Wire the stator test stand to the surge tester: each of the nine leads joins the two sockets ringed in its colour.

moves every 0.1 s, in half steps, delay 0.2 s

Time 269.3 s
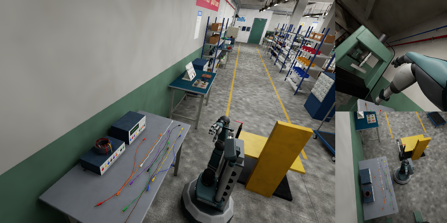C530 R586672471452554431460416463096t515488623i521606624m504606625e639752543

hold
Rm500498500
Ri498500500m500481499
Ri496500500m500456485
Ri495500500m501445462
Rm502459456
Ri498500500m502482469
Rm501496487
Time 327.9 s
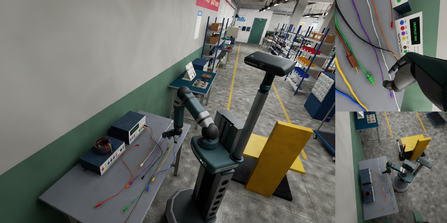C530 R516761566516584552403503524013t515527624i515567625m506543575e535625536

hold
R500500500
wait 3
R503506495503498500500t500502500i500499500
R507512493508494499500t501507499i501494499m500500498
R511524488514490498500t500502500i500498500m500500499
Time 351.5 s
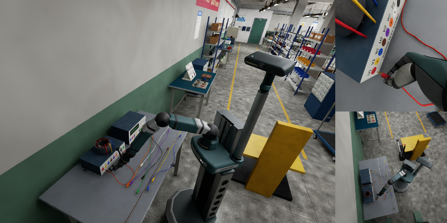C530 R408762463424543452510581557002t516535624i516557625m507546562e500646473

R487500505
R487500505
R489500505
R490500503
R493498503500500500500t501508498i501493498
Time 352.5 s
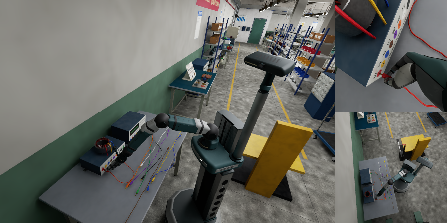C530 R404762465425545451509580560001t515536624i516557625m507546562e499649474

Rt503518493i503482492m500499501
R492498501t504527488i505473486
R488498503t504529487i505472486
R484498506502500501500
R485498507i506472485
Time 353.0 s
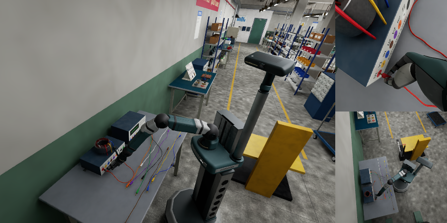C530 R404762465425545451509580560000t516536624i516557625m507545563e499649474

R487498505t505529486
R485498504500500500500t504522491i504478490
R488498503t501508498i501492498
R492498501t501499500i500501500
R494498501t501497500i499503500
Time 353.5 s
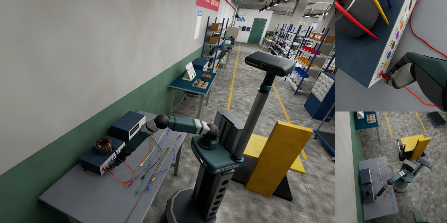C530 R402762466426546451510579560000t514536624i516557625m507545563e499651474

R501500498t502496500i500503500
R513498495502498501500t501498500i500502500
R521498491t500498500
R524500487499500502500i500501500m500500502
R523502482497502500500t500504500i500496500m499499511
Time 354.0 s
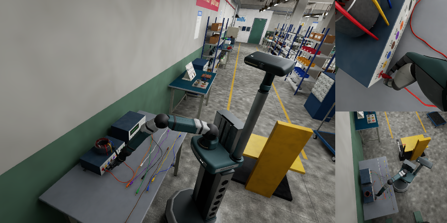C530 R403762465426546451509579560005t515532624i516561625m507545563e499650474

R515498486
R507496493
Rt500503500i500495500
R501500498500500500500t500503500
R498498499i501495500
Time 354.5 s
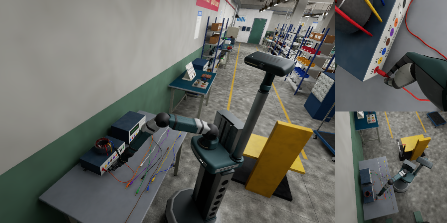C530 R407761463425545451509580559000t515536624i516557625m506544574e500646473

R497498500t500503500i501494499
R493498503t500503501i501494499
R489498502t500503500i501493498
R484498506t500505500i500499499
R477496508t500506500
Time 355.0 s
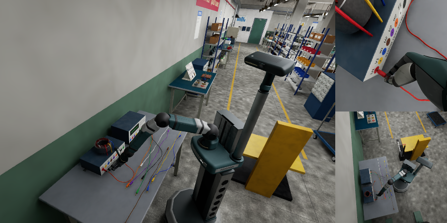C530 R407761463426545451509580559000t515539625i516553626m506544574e500647473

R469494510t501506500
R466492510t501506499i500499500
R471496509500500503500t502511495i502487495m500500499
R470498508500500503500t504523489i505476489m501500497
Rt505531483i507467482
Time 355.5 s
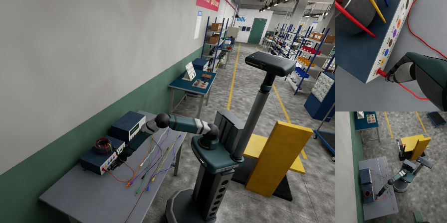C530 R405761464426546451510580560000t514544625i516555626m506544574e499648473

Rm500500497
R472494505m500500497
Rm500500497
R472494505t506530484i506471483
R480494500t505520490i504480490m500499500
R488492499t503501497i501497497m500500504
R492492497t502487500i499510500m500500506
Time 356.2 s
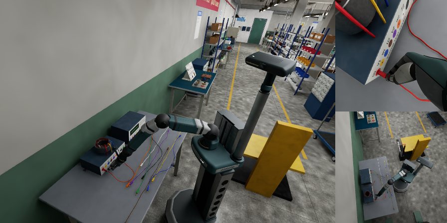C530 R405762464427547451511579560000t513544624i517552625m506544568e499649474

R497492498499500504500t502485501i499512500m500500502
R502492501t501485502i499512501m500500502
R511492505t500493501i499510501
R524486507t500499500i499506501
R539478508504496501500i499500500
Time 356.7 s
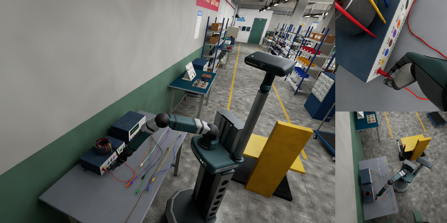C530 R405761464426545451509580559007t515531624i516563625m507543573e500647473

R551464504510484503500i500497500
R560458499518472506500
R572460495525462506500
R583468491531454508500t500497500i500502500
R592480492534450507500
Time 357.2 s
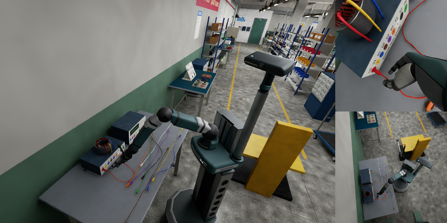C530 R416754465429547447501576565010t515529624i515565625m507543574e503635474

R595492494536450508500
R600498495536452508500
R599500492536452508500
R599500492536452508500
R597502491537452507500
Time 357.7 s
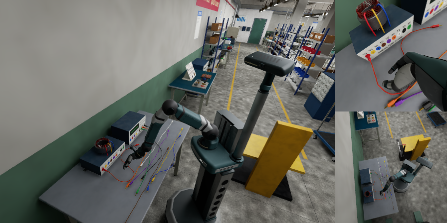C530 R440750463450560437466552578013t515527624i515567625m507543574e510623475

R596504490537452507500
R594508489537452507500
R591516489536452508500
R587526488536454508500
R577538489533458509500
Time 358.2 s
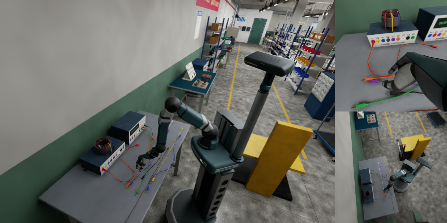C530 R466751462471577444431524568014t515526624i515567625m507543574e513618475

R563544491530464507500
R545540493519474504500
R526530494510486503500
R512516497
hold
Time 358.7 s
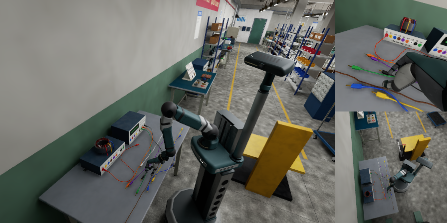C530 R484760461482589458411503545014t515526624i515567625m507543574e508627472

hold
hold
R500500500
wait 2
R510504497501498498500t500502500i500498500
R520508492501496498500t500508498i501493498m500500499
R528516488503494500500t500503500i500497500m499500500
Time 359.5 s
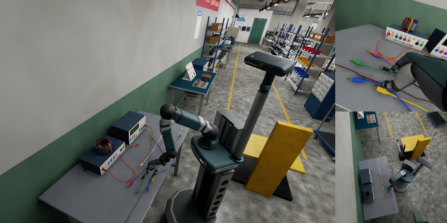C530 R486762461483590459410502543014t515526624i515567625m507543574e507629471

R529524487503492500500t501508498i501493498m500500498
R521532491503494500500t500499500i500501500m500500501
R511532495501496498500t501506498i501494498m500500499
R504528498t499498501i499502501m500500501
R501520498t500505499i500495499m500500499
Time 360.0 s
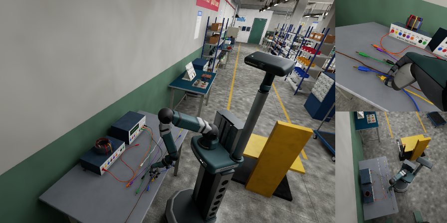C530 R492768459486591460407502538004t516533623i516561624m506543573e504635469

R500510500t500505499i500495499m500500497
Rt501508498i501492498
Rt500508498i501492498m500500497
R499500502t501509497i502491497m500500497
R498500503t500506498i501494498m500500497
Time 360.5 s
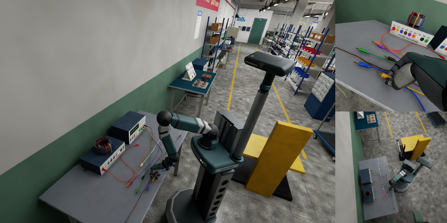C530 R492771458486591461407502537000t516536623i516558624m506543570e502640468

R498500503500500500500t500504499i500497499m500500497
Rt500502500i500499500m500500497
Rt500503500i500498500m500501498
Rt500509498i501492498
R500502497t501514495i502487495m500501499
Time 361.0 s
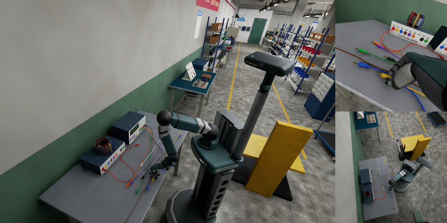C530 R492771459486591461407502538001t516535623i516558624m507544566e502640468

Rt501515495i502486495m500500498
R500502497m500500498
hold
R500502497500498500500
R498502496
R500500497
R500492503500500500500
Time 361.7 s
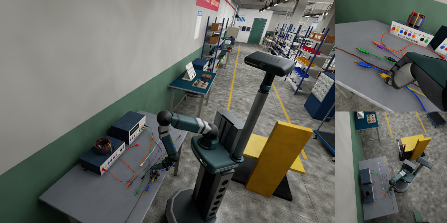C530 R492771458486591461407502537000t515536623i516557625m507545563e503640468

R503482507500502500500
R505466513500504500500
R507456517500506500500
R508460516
R505472511500504500500
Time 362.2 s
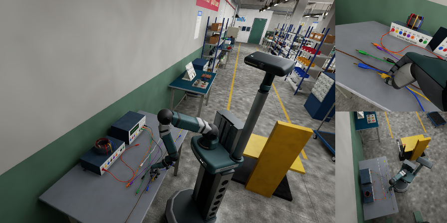C530 R492768459486591461408502538000t515536623i516558625m507545563e504636469

R501486506
hold
hold
hold
R493486507495508497500
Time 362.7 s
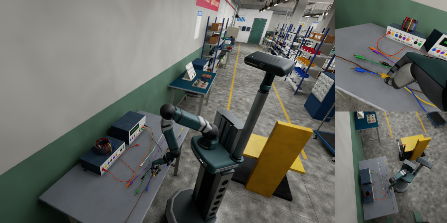C530 R493762462485591461409502541000t515536623i516558625m507545563e507629471

R483470517489518495500
R466452530481532492500
R451442541475542490500
R435440547474548489500
R424448551472550487500
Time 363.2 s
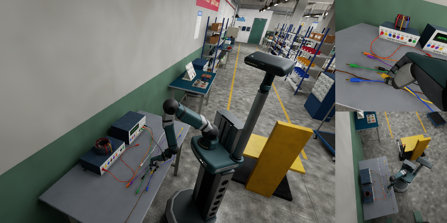C530 R488755466482588455417510554000t515536623i516558625m507545563e511622475

R413464553472552487500
R406478553471552489500
R400492554471552489500
R397502554473552490500
R391508552473552490500
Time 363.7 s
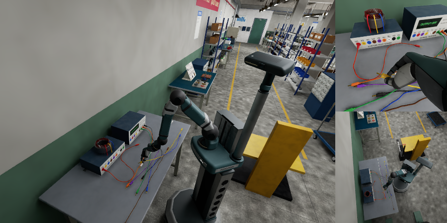C530 R466744477468577445450535579000t515536623i516558625m507545563e520609482

R389512546473552490500
R386514529473550490500
R385516506474548489500
R397520466475542487500
R411526432475536487500
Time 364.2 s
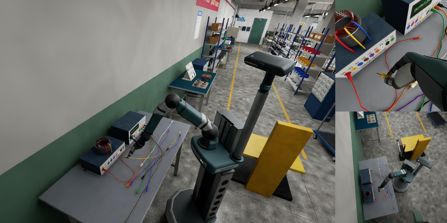C530 R437747486450567445491559580000t515537623i516558625m507545563e513618486

R429534420479532488500
R441540431483530490500
R453544459487526493500
R460544484492520494500
R471536499495512497500
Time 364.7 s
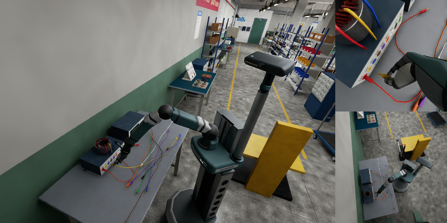C530 R417755471441563450521572566000t515537623i516558625m507545563e504634478

R480524503498506499500
R490510503
hold
hold
hold
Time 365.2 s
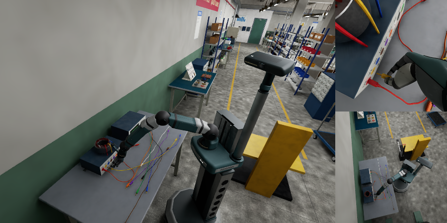C530 R411762470439563452528574562000t515537623i516558625m507545563e500646477

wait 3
R498500503498506503500
R494500505497512505500
R491500506496510502500
R488500506
R487500505
R488500506500500500500
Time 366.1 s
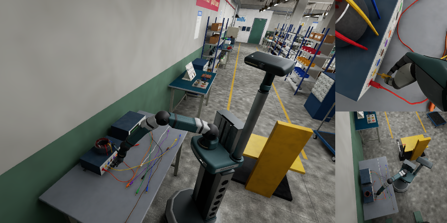C530 R410761471435561455530575559000t515537623i516558625m507545563e500646477

R488500506
R489500505
hold
Rt504514495i503485494
hold
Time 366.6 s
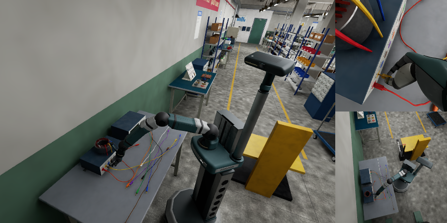C530 R407762473435561455530575559000t514537623i516558625m507545563e499648478

hold
R490500503t505522491i504478490
R487500505t506527488i505472486
R484500506t506528487
R485500507
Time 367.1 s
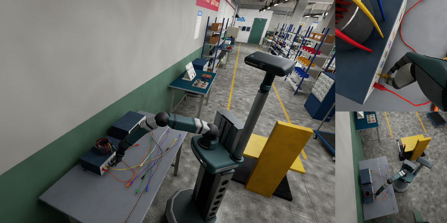C530 R406761473435561455530575559000t514537623i516558625m507545563e499649478

R485498507
R484500506t505521491i504478490
R488500503t502507498i501492498
R492500501t502499500i500501500
R496500499t502496501i499503500
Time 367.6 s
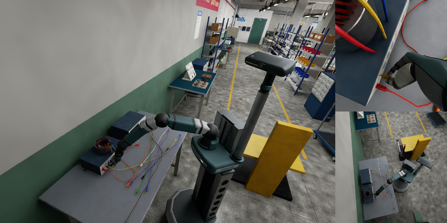C530 R405761473435562455531575559000t512538623i516557625m507544563e499651478

R501500498
R516500494500498500500t501498500
R524500490
R527500487499500502500t501498500i500501500m500499503
R524500483t502502501i500497500m500499511
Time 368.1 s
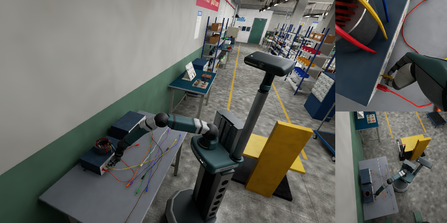C530 R405761473435561455530575559003t513534624i516561625m507544563e499649478

R515498486
R507498493t501503501
Rt501504500i501496500
R501498498t500505500
R498498499t500505500i500496500
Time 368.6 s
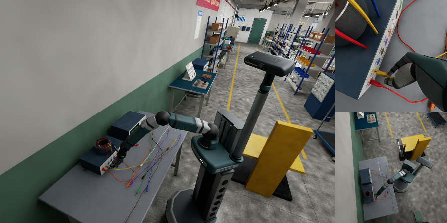C530 R410761470435561455529576559001t515535624i516559625m507543574e500645476

Rt500504500i500495500
R494498501t500505500
R490498503t500506500i501494499
R484498506i501493498
R477498508500502500500t502506499i501492498
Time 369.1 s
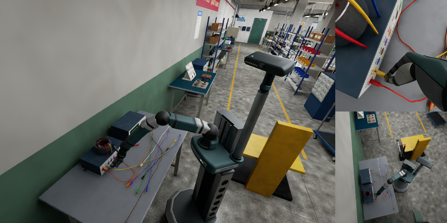C530 R410761470435561455530575559000t515540625i516555626m507543574e500645476

R473496510
R469494510
R471500509t503510497i502490497
R474500509t504522492i504478491m500500497
Rt506533485i507468483
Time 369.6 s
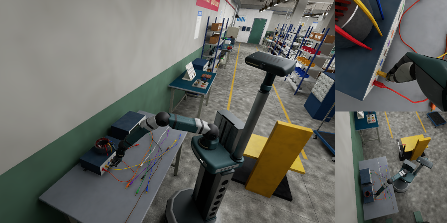C530 R408761471436562455531575558000t513544625i516555626m507543574e499648477

Rt506535483i507465481m500500497
Rt507534483m500500497
Rm500500497
R477500505i507467482
R483498503t507522490i505476488m500499499
R490498500t505500498i501495497m500499501
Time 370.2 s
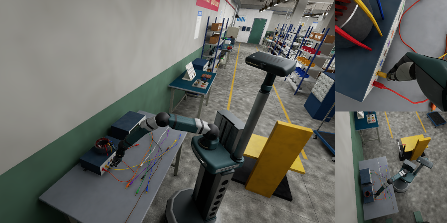C530 R408761471436562455532575559000t511547624i516553626m506545571e499649477

R494498498t504485500i499508499m500500502
R497498498t504482500i499510499m500499504
R503494502t503482500i499511500
R511492505t501491500i499509500
R524482507502498501500t500499500
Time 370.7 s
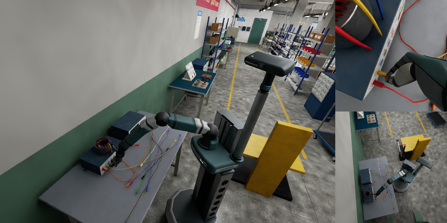C530 R407761471435561455530575558000t515536624i516558625m506544572e499647477

R536472508503494502500i500499500
R550462509508482503500
R561458511513468502500
R573462522521456505500
R583472539524448507500t500497500i500503500
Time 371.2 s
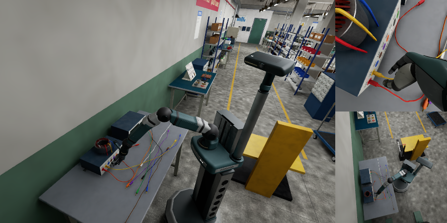C530 R415755473436561453526574562010t516529624i515565625m507543574e503637478

R589484558530446507500
R590494570531448505500
R591500572532450503500
R591500572534450504500
R591498572536450504500
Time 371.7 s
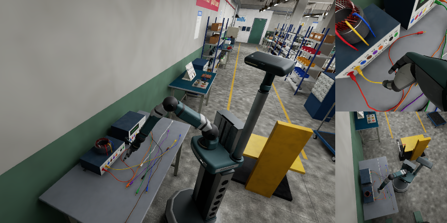C530 R436749484455570444491559580013t515527624i515567625m507543574e511622485

R592500574538450502500
R592500574538452498500
R592500574540454496500
R594500572541454495500
R595500570542454493500
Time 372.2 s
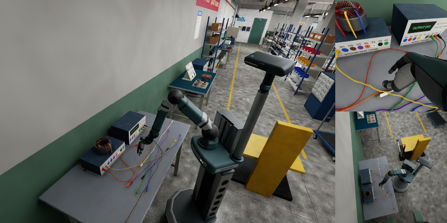C530 R460750503476585454453531583014t515526624i515567625m507543574e518614496

R595500570543456491500
R595502570544458490500
R596504571544460487500
R595506570543460484500
R590516567543462481500
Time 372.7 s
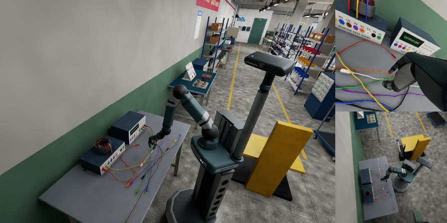C530 R485750522494598483424507565014t515526624i515567625m507543574e526610507

R585530561541464480500
R573542550536468481500
R558548539529474484500
R540542526520484490500
R526530516512492494500
